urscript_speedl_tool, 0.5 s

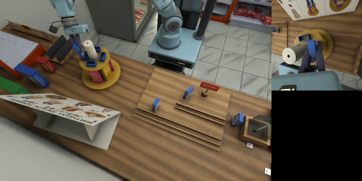R -323 527 542, 6 82 -58, -98 16 12, 14. Base. Camera 1604, -6 87 48, 100 7 0

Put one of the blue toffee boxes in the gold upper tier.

speedl(in_tool([-0.026, -0.014, 0.019, -0.21, 0.14, -0.17]), a=5)
rq_move(255)
set_base([0.000, 0.000, 0.000])
